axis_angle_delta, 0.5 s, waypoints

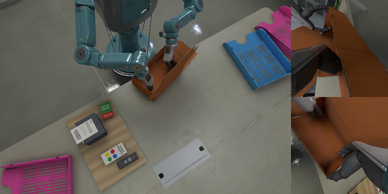R 547 -221 829, -39 -27 -88, 78 41 -47, 73, tips 15 2 124, 21 91 125, 5 90 126. L 537 4 768, 42 20 -89, -52 85 -5, 0, tips 13 -39 124, 19 -50 124, 3 -52 125. Base. Camera 902 -425 1744, -28 18 -94, 55 84 0

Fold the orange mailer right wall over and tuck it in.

right position: 0.7 -0.3 -1.7; rotation: -0.63 -0.39 -0.67 0.7; gripper: 7.4; thumb: 0.0 0.1 0.0; index: 0.0 0.1 0.0; middle: -0.5 0.2 0.0
left position: -0.1 0.3 -1.6; rotation: 0.58 0.82 -0.02 1.8; thumb: 0.6 -3.0 -1.4; index: 0.1 1.6 -0.8; middle: 0.1 1.0 -0.5
base: 0.0 0.0 0.0
